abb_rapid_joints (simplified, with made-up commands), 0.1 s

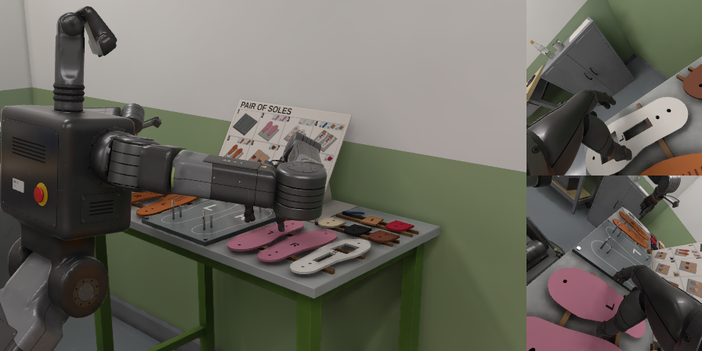R joints 83 62 -77 106 112 -68 -52, 432 -205 47, 0 0 -100, 0 100 0, 92, tips 15 -7 124, 24 100 125, 6 100 125, -10 40 66, -21 39 59. L joints 86 67 -81 112 57 -115 128, 435 423 51, 0 0 -100, 0 -100 0, 90, tips 15 6 124, 24 -100 125, 6 -100 125, -10 -40 66, -21 -39 60. Torso joints 216. Base. Camera -690 -1274 582, 70 67 -26, 69 -72 -1
T_ROB_R: MoveAbsJ [82.7,61.6,-77.2,105.7,112.2,-67.8,-52.0], v10, fine, tool0;
T_ROB_R: g_MoveTo 91.5;
T_ROB_R: Set_thumb [15.3,-6.5,124.1];
T_ROB_R: Set_index [24.0,100.0,125.3];
T_ROB_R: Set_middle [5.8,100.0,125.3];
T_ROB_R: Set_ring [-10.1,39.9,66.2];
T_ROB_R: Set_little [-21.0,39.2,59.5];
T_ROB_L: MoveAbsJ [85.7,66.9,-81.1,111.7,57.1,-115.1,127.9], v10, fine, tool0;
T_ROB_L: g_MoveTo 90.3;
T_ROB_L: Set_thumb [15.3,5.6,124.1];
T_ROB_L: Set_index [24.1,-99.5,125.3];
T_ROB_L: Set_middle [5.9,-99.8,125.3];
T_ROB_L: Set_ring [-10.3,-39.9,66.3];
T_ROB_L: Set_little [-21.2,-38.8,59.6];
Set_torso [216.1];
Set_base [0.0,0.0,0.0];

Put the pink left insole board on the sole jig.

T_ROB_R: g_MoveTo 91.1;
T_ROB_R: Set_thumb [15.3,-6.8,124.1];
T_ROB_R: Set_index [24.0,99.5,125.2];
T_ROB_R: Set_middle [5.8,99.8,125.3];
T_ROB_R: Set_ring [-10.2,40.2,66.4];
T_ROB_R: Set_little [-21.1,38.9,59.8];
T_ROB_L: MoveAbsJ [85.2,66.9,-81.3,111.6,56.8,-114.6,128.2], v50, fine, tool0;
T_ROB_L: g_MoveTo 90.9;
T_ROB_L: Set_thumb [15.2,6.3,124.6];
T_ROB_L: Set_middle [5.9,-99.6,125.3];
T_ROB_L: Set_ring [-10.3,-40.0,66.7];
T_ROB_L: Set_little [-20.9,-38.7,59.5];
Set_base [0.0,-0.1,0.0];
